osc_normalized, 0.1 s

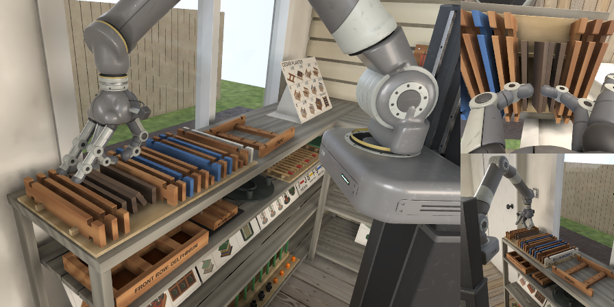R 629 -114 110, 0 0 -100, 63 77 0, 12, tips 0 -19 158, 30 125 157, 0 16 160, -30 122 159. Base. Camera 434 618 448, -9 -92 -39, -100 7 6

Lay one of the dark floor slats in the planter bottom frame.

[0.048, -0.004, -0.052, 0.010, -0.015, 0.001, 0.84, 0.000, 0.000, 0.000, 0.000, 0.000, 0.000, 0.000, 0.000, 0.000, 0.000, 0.000, 0.000, 0.000, 0.000, 0.000]
